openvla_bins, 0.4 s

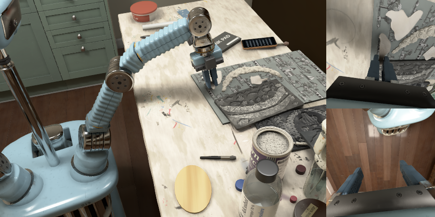R -588 206 866, 8 73 68, 93 -29 21, 94. L 165 -89 1100, 25 78 58, 94 -34 5, 13. Camera 1640, -8 -73 -68

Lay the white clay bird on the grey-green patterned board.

128 128 128 128 128 128 255 132 150 142 129 123 136 75
